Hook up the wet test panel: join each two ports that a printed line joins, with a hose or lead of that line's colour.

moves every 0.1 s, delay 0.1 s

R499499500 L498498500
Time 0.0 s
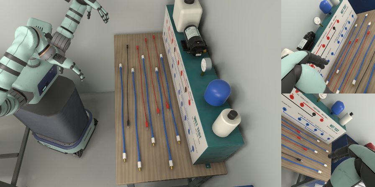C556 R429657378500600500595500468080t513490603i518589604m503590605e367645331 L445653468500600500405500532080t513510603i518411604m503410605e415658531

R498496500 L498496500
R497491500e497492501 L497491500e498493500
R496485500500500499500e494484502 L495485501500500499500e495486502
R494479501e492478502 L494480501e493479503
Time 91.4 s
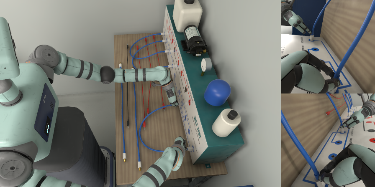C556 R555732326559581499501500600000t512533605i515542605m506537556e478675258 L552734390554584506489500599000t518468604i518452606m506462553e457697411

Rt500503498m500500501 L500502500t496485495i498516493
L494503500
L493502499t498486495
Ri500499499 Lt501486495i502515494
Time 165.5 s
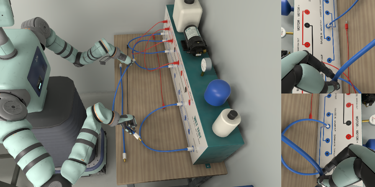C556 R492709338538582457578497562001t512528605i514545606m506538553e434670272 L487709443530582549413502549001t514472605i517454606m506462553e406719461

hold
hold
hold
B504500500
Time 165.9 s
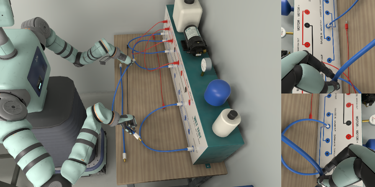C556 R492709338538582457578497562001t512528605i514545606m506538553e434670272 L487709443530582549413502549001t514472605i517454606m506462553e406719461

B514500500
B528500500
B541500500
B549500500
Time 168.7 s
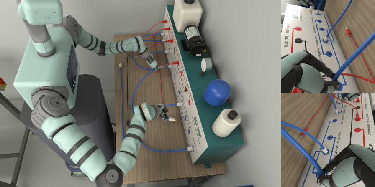C556 R533720362554583484529500596001t512528605i514545606m506538553e475672281 L527720441550584524457500590001t514472605i517454606m506462553e439713482

R510520510500484501500 L510520500500515501500e504497502
R513523507500485501500 L514524501500514500500
R514525505500486501500 L515526500500514500500
R513524503501487500500 L514525501500513500500
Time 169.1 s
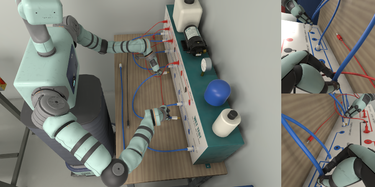C556 R539731367554584497506500600001t512528605i514545606m506538553e480670286 L534731441553584512478500598001t514472605i517454606m506462553e442712483

R508514501 L508514501500508500500
R502503500500498500500
L497498500500500500500
hold
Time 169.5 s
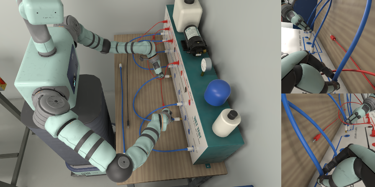C556 R542735367554584501499500600001t512528605i514545606m506538553e482669288 L536735441553584508485500599001t514472605i517454606m506462553e443711482

hold
L500499500
R501499501500499500500 L503499500
R505499502500497500500e508491508 L508498501500499500500
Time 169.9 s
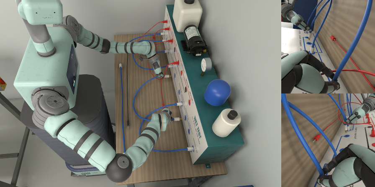C556 R542735367554584501499500600001t512528605i514545606m506538553e482669288 L536735441553584508485500599001t514472605i517454606m506462553e443711482

R507499502500497500500e510489510 L511498501500498500500
R508499502500498500500e508491509 L510498501
R507499502e507495509 L508498501
R506498502500499499500 L507497501
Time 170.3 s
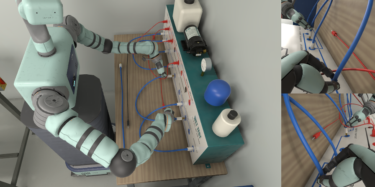C556 R546735368554584503495499600001t512528605i514545606m506538553e485665292 L541735441553584509483500599001t514472605i517454606m506462553e448709481

R503498501 L504498500
L501498500
R499498500
hold
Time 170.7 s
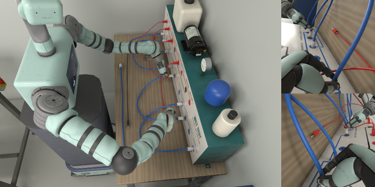C556 R547735368555584503495500600001t512528605i514545606m506538553e486665292 L542735442553584509483500599001t514472605i517454606m506462553e449709480

hold
R504499500t502521493i503481492 L504499500t500482494i500518492
R509500500 L508500501500499499500t500481493i500519491
R512500500t502522492 L510500502
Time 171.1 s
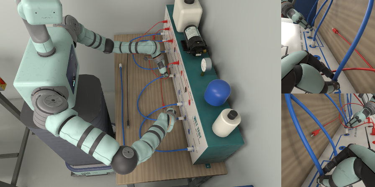C556 R548735368555584503495499600001t513528605i515545606m506538553e486665293 L543735442553584509483500599001t513471605i515454606m506462553e449709480

R513500501 L511501502
R515500500 L513501502500500499500
R519501501 L516502503
R521502500 L518503504501500499500
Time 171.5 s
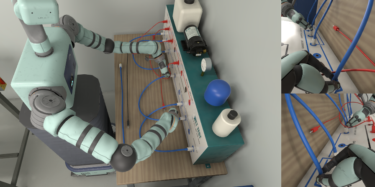C556 R551735368555584504494499600001t515528605i516546606m506538553e487667295 L545735442554584509483501598001t516472605i515454606m506462553e452708478

R521502500 L519504504
R517503500 L515503504500499499500
L515503504
hold
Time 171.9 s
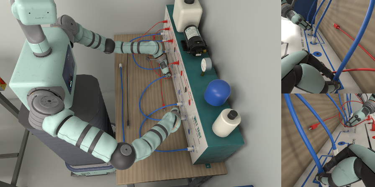C556 R554735368554584504494499600000t518529605i516546606m506538553e487670298 L547735442555583509483501599001t516472605i516455606m506462553e454707477

hold
R509502500t497519493 L509503503t498481494i501517493
R503502500e501489495 L504502502t498482494i501516494
R498501500t497518494i501482493 L499501500
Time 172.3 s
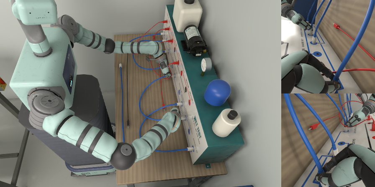C556 R553735368555584504494499600000t517529605i516546606m506538553e488668297 L547735442555583509483501598001t516472605i515455606m506462553e453707478

R493500500t497517494 L494501499t498483494i501515493
R494499500i502483493 L495500500t499482494
hold
R496498499 Li500516494
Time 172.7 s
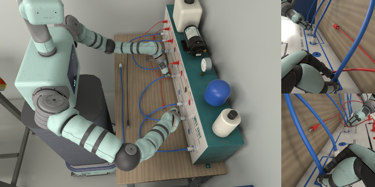C556 R552736368555584503495500600001t514528606i514545606m506538553e488665295 L546735442555583509482501598001t514472605i517455606m506462553e451709479

hold
Ri503485494 Lt501484495
Rt500512496i501491497m500500502 Lt500489497i499510496m500501502
Rt500502498i500503499m500499506 Lt500498499i498498499m500502506
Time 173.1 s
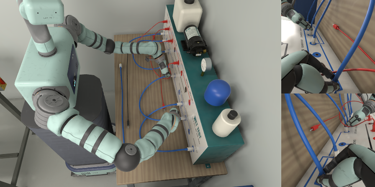C556 R552736368555584503495499600001t513528605i514545606m506538553e488665295 L546735442555583509482501598001t513473605i516455606m506462553e450709479

Rt500495499i499512500 Lt500505499i497489499m500501506
Rt500494499i499511499m500500505 Lt500505499i498487499m500501507
Rt500494500i499511499m500500502 Lt500505499i498487497m500500505
Rt500497500i500504500m500500502 Li499494499m500500502
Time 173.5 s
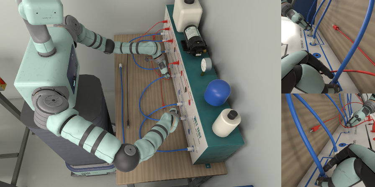C556 R551736368555584503495499600009t513524604i513555605m506537559e487665295 L545735442555583509482501598008t512477605i513447605m506464560e450709479

Ri500501500m500500502 Lt501501500m500499501
R498497500 L499497499i500501501
R493488500m500500502 L494488499t500499500e499500500
R487480499 L489477499e497499504
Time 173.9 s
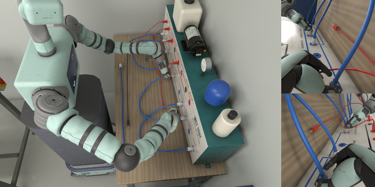C556 R551734368555584503495499600013t513522604i513557605m506537561e487663294 L544733441555583509482500598012t513478604i513443605m506463562e450709479

R482479499 L483468499
R479482499 L479464498
R477485499 L478463498
R477487498 L477463498
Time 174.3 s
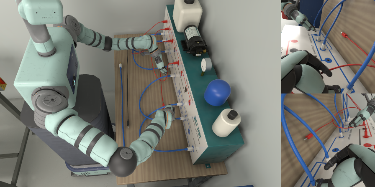C556 R544727367555583503495500600013t513522604i513557605m506537562e485658290 L537721441555583510482500598012t513478604i513443605m506463562e448707484

R477487498 L477463498e500490514
R477488499 L478465498e501490513
R486492499 L486478499
L495492500
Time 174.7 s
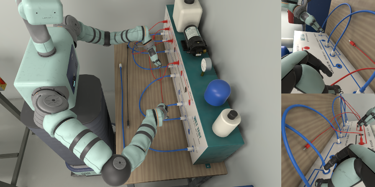C556 R534722366555583503495500600013t513522604i513557605m506537562e480657282 L528706440555583510482500598012t513478604i513443605m506463562e447703491

R499499501
hold
hold
hold
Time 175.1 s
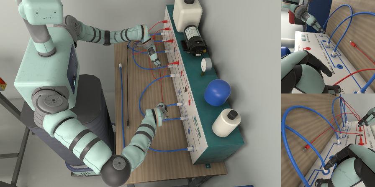C556 R534722367555584503495500600013t513522604i513557605m506537562e481657283 L528705440555583509482501598012t513478604i513443605m506463562e447702491

L498497500
R497499500
hold
L500498499
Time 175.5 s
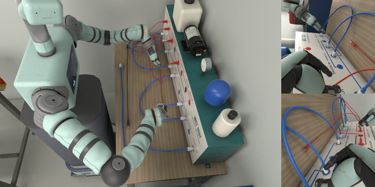C556 R534722367555584503495500600013t513522604i513557605m506537562e480657282 L528705440555583509482500598012t513478604i513443605m506463562e447702492

hold
hold
Le500494506
Le501482518
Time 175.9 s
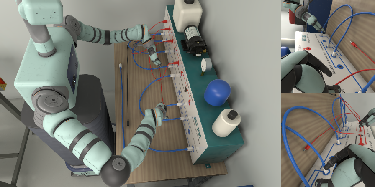C556 R534722367555584503495499600013t513522604i513557605m506537562e480657282 L528705440555583509482501598012t513478604i513443605m506463562e448702491

Le502473525
Le502469525
Le503468522
Le502478514
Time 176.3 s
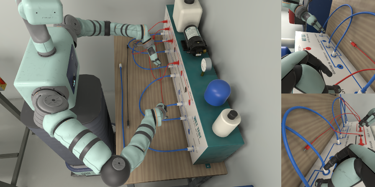C556 R534722367555584503495500600013t513522604i513557605m506537562e480657282 L528705440555583510482500598012t513478604i513443605m506463562e448688503

L498499500
hold
hold
L499498500
R499499501500501500500 L498497502500499500500
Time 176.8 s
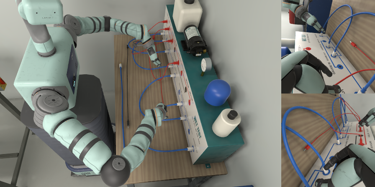C556 R534722367555584503495500600013t513522604i513557605m506537562e480657282 L528705440555583509482501598012t513478604i513443605m506463562e448686505

R499499507499507500500 L494494511500492499500
R499499513499515499500 L488490520501485499500
R499499515500519498500 L486487524501482499500
R499499516500519498500 L486487524500481499500
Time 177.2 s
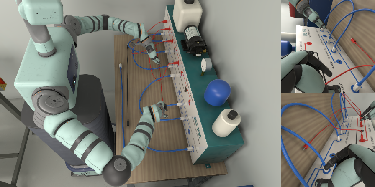C556 R534722369555584496506501600013t513522604i513557605m506537562e481663284 L525703445554582517471500596012t513478604i513443605m506463562e445684508

R500499516500519498500 L487487524500482499500
R500499515500518498500 L487488524501482499500
R500499515500518498500 L487487524501481499500e488494508
R499499515500519498500 L487487524500481499500
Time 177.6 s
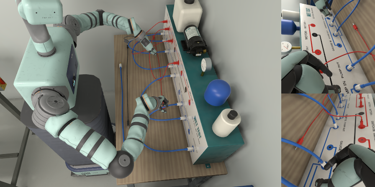C556 R534723376553582480534500594013t513522604i513557605m506537562e483674293 L519698457549582532445500584012t513478604i513443605m506463562e438680513

R499499515499519498500 L487488524501482499500
R500499515499518498500e507514533 L486487524501482499500
R500500515500518499500e506513534 L487487524501481499500
R500500514500519499500e503514535 L488488522501483499500
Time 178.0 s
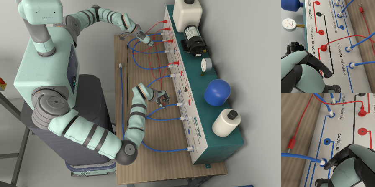C556 R534723383546581464562499578013t513522604i513557605m506537562e487684310 L513692470537581546421501562012t513478604i513443605m506463562e432674518

R500499514499519498500 L492492513501490499500
R500499514499518498500
R500500514500518498500 L499498500500499500500
R500500514500518498500 L500498499
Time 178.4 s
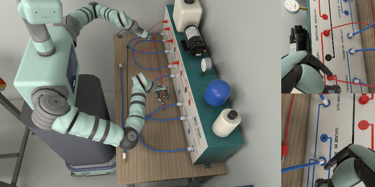C556 R535723389535580451582498557013t513522604i513557605m506537562e486690326 L510690475532580551414502551012t513478604i513443605m506463562e430672519

R500500513499518498500
R500503512499518498500
R501510512500518498500
R501518511500517499500
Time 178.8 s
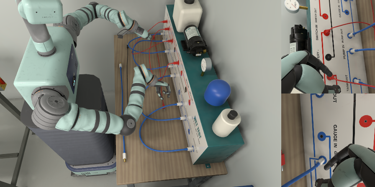C556 R535725395521579443595497531013t513522604i513557605m506537562e482694343 L510690475532580551414502551012t513478604i513443605m506463562e431672519

R501529510500516499500e493496536
R501535510500515498500e495489536
R500522505500509498500e498490523
R500505500
